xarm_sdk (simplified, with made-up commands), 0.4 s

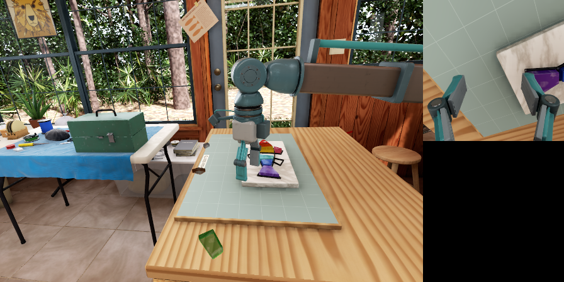R 851 -37 74, 0 -1 -100, -55 -83 1, 71. Base. Camera 944 466 346, -1 -93 -36, -100 3 -6
arm.set_servo_cartesian([851.1, -37.3, 73.7, 179.7, 0.0, -33.7])
arm.set_gripper_position(625)
base.move(0.0, 0.0, 0.0)

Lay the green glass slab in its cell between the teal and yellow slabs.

arm.set_servo_cartesian([916.7, 72.2, 72.7, 180.1, 0.2, 10.9])
base.move(0.0, 0.2, 0.0)
